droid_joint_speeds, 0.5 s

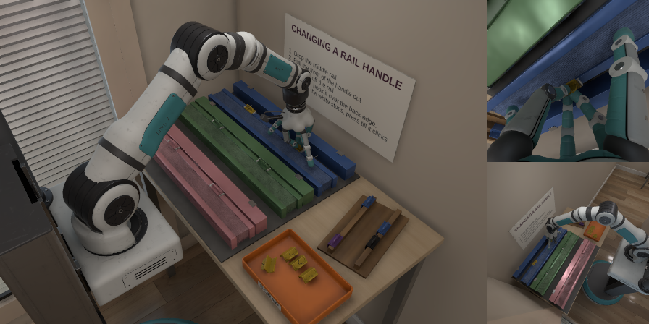R joints -12 50 80 -2 44 12, 707 128 19, 10 0 -99, 99 1 10, 0, tips 0 -7 147, 99 -32 140, 6 6 147, -4 5 149, -100 -33 140. Torso joints 749. Base. Camera -37 -654 942, 41 60 -68, 81 -58 -3

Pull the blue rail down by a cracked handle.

[0.00, -0.01, -0.01, 0.00, 0.02, 0.00, 0.75, 0.000, 0.000, 0.000, 0.000, 0.000, 0.000, 0.000, 0.000, 0.000, 0.000, 0.000, 0.000, 0.000, 0.000, 0.000, 0.000, 0.000, 0.000, 0.000]
